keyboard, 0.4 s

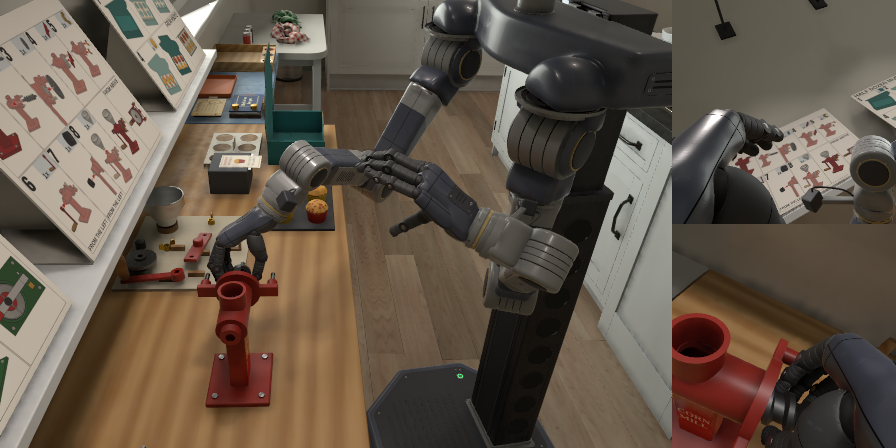R -154 617 767, 0 96 -29, -100 -1 -4, 29, tips 14 26 124, 20 70 126, 4 70 125, -13 68 121, -28 69 110. L 80 400 705, -80 40 44, 37 92 -14, 96, tips 15 12 123, 21 -106 124, 4 -106 125, -13 -107 122, -28 -104 102. Base. Camera 781, 1 54 84, 100 -2 0

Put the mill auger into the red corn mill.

R> d1 w1 z14 thumb 0 -11 0 index 0 8 0 middle 0 9 0 ring 0 9 0 little 0 10 0
